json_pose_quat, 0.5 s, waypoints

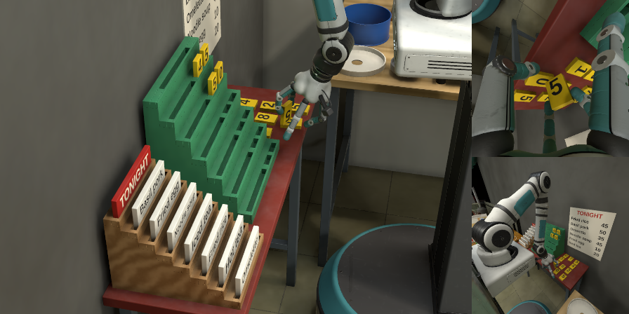R 394 -15 65, 39 -15 -91, 81 -41 42, 66, tips 0 -39 146, 101 -32 139, 27 33 146, -26 32 146, -104 -34 137. Base. Camera 287 1773 1191, 12 -81 -58, -99 -14 -1
{"arm": {"position": [0.394, -0.015, 0.065], "rotation": [0.173, 0.829, 0.516, 0.128], "gripper": 0.066, "thumb": [0.000, -0.039, 0.146], "index": [0.101, -0.032, 0.139], "middle": [0.027, 0.033, 0.146], "ring": [-0.026, 0.032, 0.146], "little": [-0.104, -0.034, 0.137]}, "base": [0.000, 0.000, 0.000]}

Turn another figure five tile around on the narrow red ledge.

{"arm": {"position": [0.410, -0.082, 0.073], "rotation": [0.085, 0.952, 0.288, 0.056], "gripper": 0.063, "thumb": [0.000, -0.039, 0.145], "index": [0.104, -0.034, 0.136], "middle": [0.024, 0.033, 0.146], "ring": [-0.024, 0.032, 0.146], "little": [-0.099, -0.032, 0.140]}}
